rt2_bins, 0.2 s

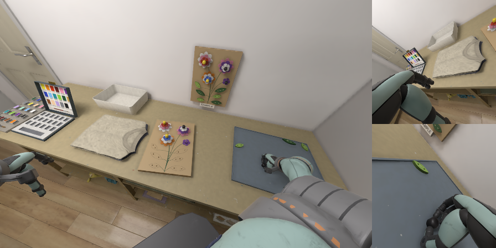R 165 -577 7, 0 0 -100, 78 -63 0, 11, tips 15 23 91, 15 56 92, 5 37 62. L 419 206 253, 0 0 -100, -100 0 0, 81, tips 13 10 103, 18 -89 104, 3 -90 105. Base. Head -30 40. Camera 112 -43 607, 60 -38 -70, -50 -87 5

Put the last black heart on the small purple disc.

0 128 128 128 128 128 128 231 128 128 128 128 125 128 128 128 128 128 128 128 128 128 128 0 128 128 128 128 128 128 128 128 128 128 128 128 128 128
